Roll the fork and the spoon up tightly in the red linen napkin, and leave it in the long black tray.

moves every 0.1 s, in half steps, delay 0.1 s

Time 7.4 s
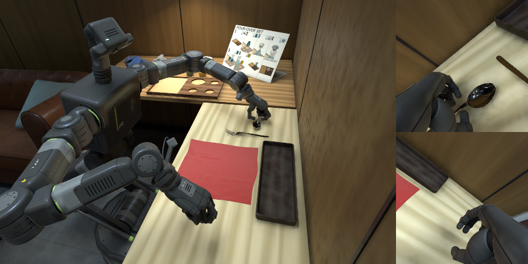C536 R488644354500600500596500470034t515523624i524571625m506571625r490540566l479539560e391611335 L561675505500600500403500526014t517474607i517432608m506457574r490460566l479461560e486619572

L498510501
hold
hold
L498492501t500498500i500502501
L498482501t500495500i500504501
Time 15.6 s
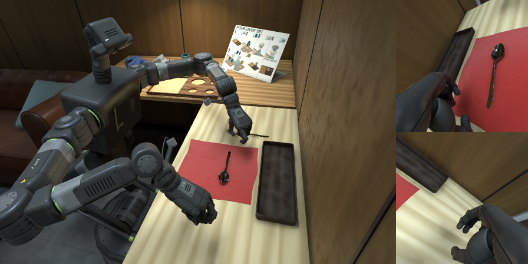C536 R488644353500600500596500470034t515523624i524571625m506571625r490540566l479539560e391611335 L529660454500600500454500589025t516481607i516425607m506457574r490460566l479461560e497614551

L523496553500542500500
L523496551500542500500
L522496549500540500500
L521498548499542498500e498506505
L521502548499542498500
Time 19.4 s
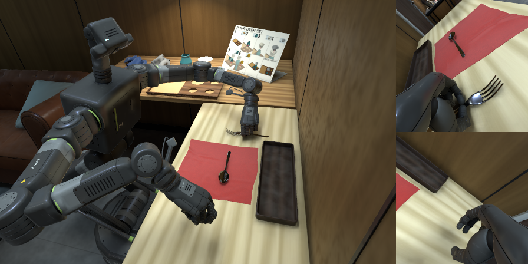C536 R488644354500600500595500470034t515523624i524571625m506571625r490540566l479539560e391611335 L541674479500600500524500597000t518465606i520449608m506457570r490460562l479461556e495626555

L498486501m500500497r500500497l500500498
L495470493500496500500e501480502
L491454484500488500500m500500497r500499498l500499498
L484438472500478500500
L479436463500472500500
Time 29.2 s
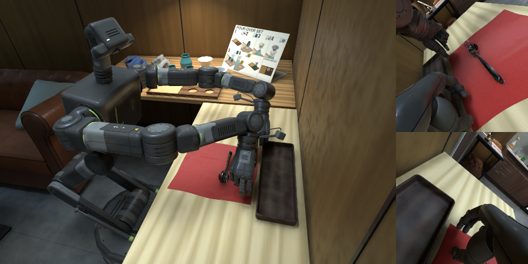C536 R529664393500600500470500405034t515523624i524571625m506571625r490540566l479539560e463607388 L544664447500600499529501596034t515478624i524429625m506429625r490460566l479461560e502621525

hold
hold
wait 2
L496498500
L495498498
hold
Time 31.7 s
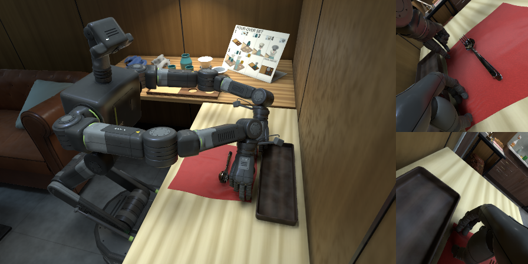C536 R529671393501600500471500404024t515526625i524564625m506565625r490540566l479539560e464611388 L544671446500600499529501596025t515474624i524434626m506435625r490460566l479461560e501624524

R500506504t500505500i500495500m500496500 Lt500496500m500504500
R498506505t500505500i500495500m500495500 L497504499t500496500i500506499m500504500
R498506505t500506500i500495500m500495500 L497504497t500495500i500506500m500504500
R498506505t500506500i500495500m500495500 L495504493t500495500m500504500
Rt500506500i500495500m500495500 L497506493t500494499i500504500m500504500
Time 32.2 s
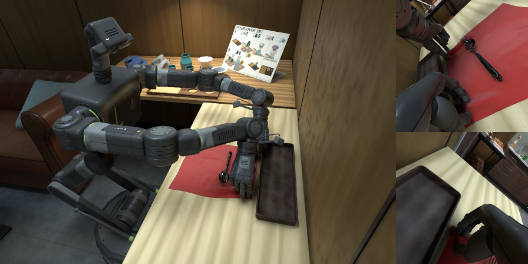C536 R529671395500600500471500404009t515533625i524556626m506558625r490540566l479539560e464611390 L544671445500600499529501596014t515471625i524443625m506441625r490460566l479461560e501624524

R497506503t500506500i500494500m500495500 L497506493t500493499i499506500m500504500
R499506503t500507499i500494499m500495500 L495506493t500493499m500505500
R499506503t500507499i500494499m500495500 L495504493t500494500i500506500m500505500
R497506503m500495500 Lt500495500i500505499m500505500
R496506501t500503499i499498499 L497504497t500494500m500505500
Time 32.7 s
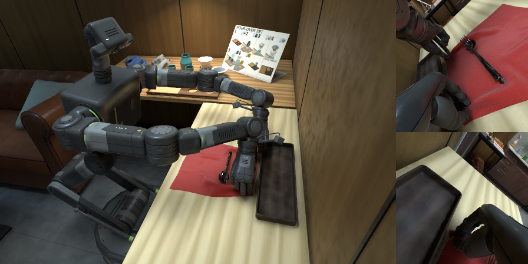C536 R529671396500600500471500404000t515537625i524550625m506552626r490540566l479539560e465611391 L543671444500600499529500596003t515466625i524449626m506447625r490460566l479461560e501624523

Rt500510497i498496499m500496498r500500499l500500499 Lt500493499m500505500
R496502500t501517494i497493497m500494496r500500497l500500497 L497500499t500492499
R495496498t502522492i497491497m499492495l501500497 L499496503t500492500
R494486496r500500497 L497486503t501494498i499502499m500502499
R492478497r500500497l501501498 L493478505t501487496i498506498m499507497r500500498l500500498
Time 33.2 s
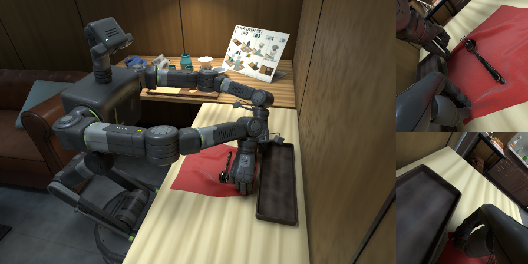C536 R529671396500600500471500404000t515539625i524549625m506551626r490540563l479539557e465611390 L543671444500600500529500596000t515463626i524452625m507451627r490460566l479461560e501624523

R492474501l501500498 L491472504t502480492i497509496m499510494r500500497l501500497
R492476501r500500497l500500498 L493476503t502478492i497510496m498511494
R494484500r500500497l500500498 Lr500500497l501499497
Rl500500498 L497494499i496509496r500500497
Rr500501497l500501498 Ll500500498
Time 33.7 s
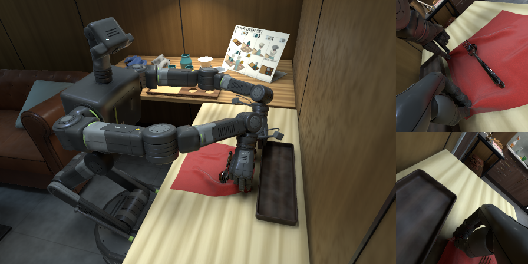C536 R528666396500600500471500404000t515539625i525549625m505550625r490540560l479540555e464608389 L542666444500600499529501596000t515463625i525453625m508451626r490460563l479461557e502622525

Rl500501498 Lr500500497l500500498
R497498499 Ll500500498
Rr499501499l500501498 Lr500499497l500499498
Lr500499497l500499498
R496498500499500498500r499502499 L496498501
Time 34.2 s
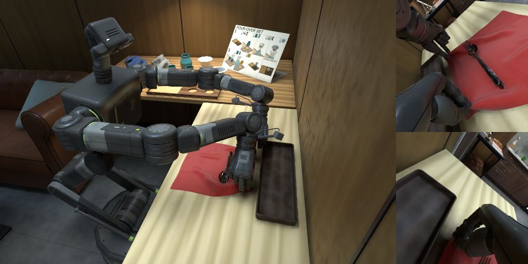C536 R528666396500600500471500404000t515539625i525549625m505550625r490541557l478541551e464608389 L542666444500600499529501596000t514463625i524453624m508452626r490459559l479460553e502622524

R492494501497500493500 L493492503499500492500r500499498l500499498
R486486503495500483500e487480473 L487486505496500484500
R477478507493500473500e480466461 L477480507493500473500r500499499l500499499
R469474508490500463500e474452457 L470476510490500465500r499499499
R463476510489500461500e473446464 L465476510488500460500r499498499
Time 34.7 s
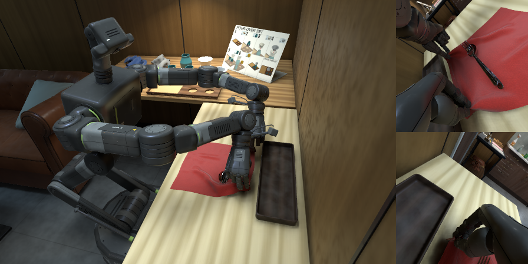C536 R527664396511599497471500404000t515539625i525549625m505550625r490543556l478542551e462604384 L541664445510599497529500596000t514463625i524453624m508452626r490458556l478459551e501621531

R460480512488500460500e475442475 L461480511486500460500
R458486513488500460500e477452479 L460486512486500460500r500499500
R455488511488500460500e482474481 L458488513488500460500e482494563
R453492512489500461500 L456492513488500460500e482496557
R453492512488500460500 L453494512488502460500
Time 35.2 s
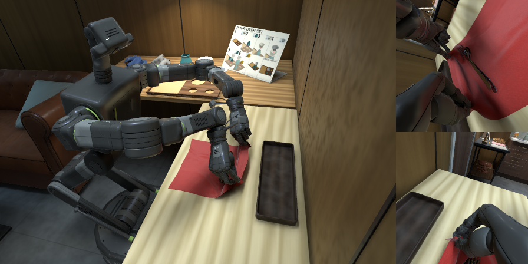C536 R518660399544589487471500404000t515539625i525548625m505550625r490543556l478542551e455593376 L533660447543589487529500596000t514463625i524453624m508452626r490457556l478458551e498620549

R449500514486502460500 L450500516489502461500
R448502516488502460500e504490511 L450502516488500460500
R447508517488500460500e512484530 L448506516488500460500
R448510514489500461500e517488538 L448510514488500460500
R444516516489502468500e524496549 L448514514488500464500
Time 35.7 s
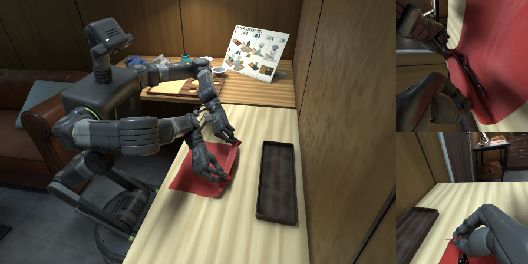C536 R507659402571567479471500404000t515539625i525548625m505550625r490543556l478542551e455590377 L522659451570568479529500596000t514463625i524453624m508452626r490457556l478458551e492624561

R446522515491502473500e526514543 L448522514490500470500
R453518512494502479500 L458516513493500477500
R464518508496500484500 L467516509496500484500
R480506504 L482504503498500490500
hold
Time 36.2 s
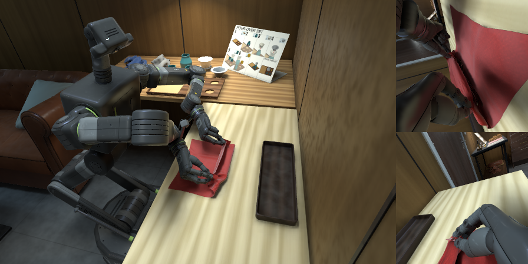C536 R496663406584547474471500404000t515539625i525548625m505550625r490543556l478542551e461594386 L511663454584548474529501596000t514463625i524453624m508452626r490457556l478458551e485638567

hold
hold
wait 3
R499498496
hold
hold
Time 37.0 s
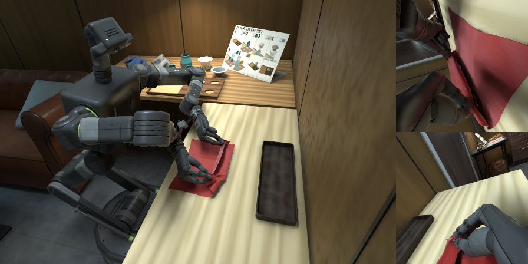C536 R496663406584547474471500404000t515539625i525548625m505550625r490543556l478542551e461594386 L511663454584547474529500596000t514463625i524453624m508452626r490457556l478458551e485638566

L498498501
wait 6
R497498497t502518493i497493497m500492496 L498498501t503479492i498507497m498508495
R494498496t501508496i499502500m501501498r500499502l500499501 L497498503t502490496i500498501m499499498r500502502l501501502
R493498494t501492499i500514501m501514500r500499503l501498505 L496498506t501506499i501485502m500485501r500504505l501502505
R493498494t500483500i500518500m501518500r500499506l501498508 L496498506t501515499i500477501m499482500r500501506l501503506
R494498496t500480501i501521500m500518501r500499505 L498498505t500519500i499478499m499482499r500501505l500502507
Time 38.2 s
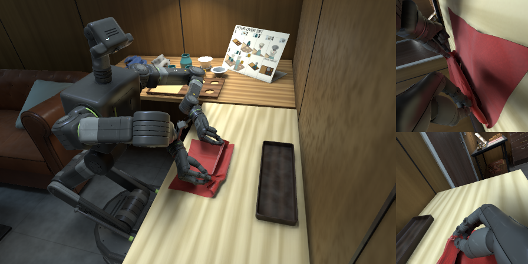C536 R495663405584547474471500404000t515540624i524552626m506553624r490542558l478541552e460594385 L511663455584547474529500596000t515461624i525449626m507448625r490459558l479459553e485638567

R492498497t500487500i499513499 L497496503t500512500i499486499m499487499
R488494498502500506500t500496500i499506500r500500502l500500502 L491492506502500506500m499493500r500500502
R481488501505500513500r500500502 L483486507503500514500r500500502
R472480505507500523500r500500502 L472480511507500523500r500500502
R463476504509500529500r500500502 L465476514510500530500r500500502
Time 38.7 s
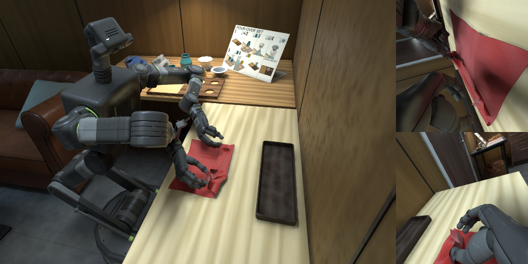C536 R493662405582551475471500404034t515522624i524571625m506571625r490541563l478539559e459592384 L509662456582551475529500596035t515478624i523428625m506428625r490459564l478461559e485636569

R460476507510500535500e476452484 L463476515511500534500
R460480507510500537500r500499501e474442493 L462480513510500537500r500500501e507472497
R463486510511500539500r500499501e474440500 L462486513511500539500e508460499
R466490511513500538500e473448498 L462490513511500539500
R468494511513500538500e477466490 L463492510513500538500
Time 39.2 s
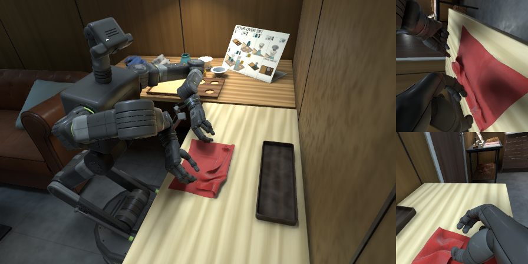C536 R483659407564574480471500404034t515522624i523571625m506571625r490540566l478539559e453581381 L500659460564574480529501596035t515478624i523428625m506428625r490460566l478461560e487626569

R468494511511500539500e481482486 L463496510513500538500
R468496511512500540500 L462496509514500540500
R468496513511500539500 L465496510512500540500
R468498513513500538500 L467496509512500540500
R471502509513500538500 L469502508511500539500
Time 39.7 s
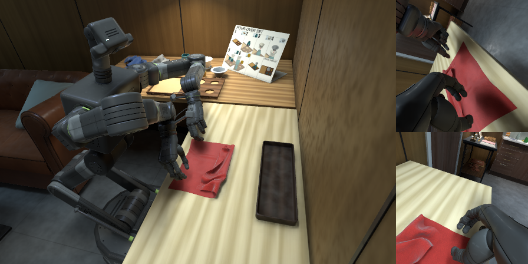C536 R475658410536593489471500404034t515522624i523571625m506571625r490540566l478539559e449576377 L491658463537592489529500596035t515478624i523428625m506428625r490460566l478461560e489620568

R473512509511500539500 L471510507511500539500
R477520507511500539500 L474520506511500539500
R483524505508500531500 L480524504511500532500
R488520503507500523500 L486522503509500522500
R492512501 L492512501504500511500
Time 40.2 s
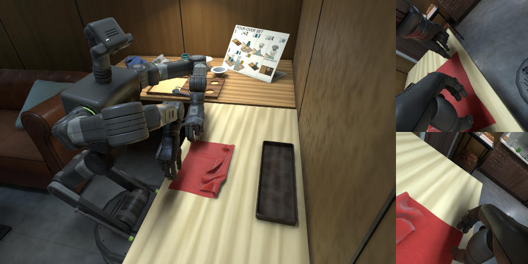C536 R468662413505600498471500404034t515522624i523571625m506571625r490540566l478539559e449581374 L483662466505600498529501596035t515478624i523428625m506428625r490460566l478461560e490621566

hold
hold
L497498499500500500500
hold
R497508497 L500506500
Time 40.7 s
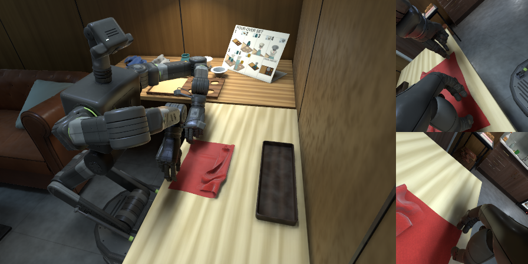C536 R467664413500600500471500404034t515522624i523571625m506571625r490540566l478539559e450583374 L482664466500600500529500596035t515478624i523428625m506428625r490460566l478461560e490622565

R494524496 L500524500
R494536496 L498536501e496510501
R497536497500500500500 L497536499
R497526499 L497526499
R497514499
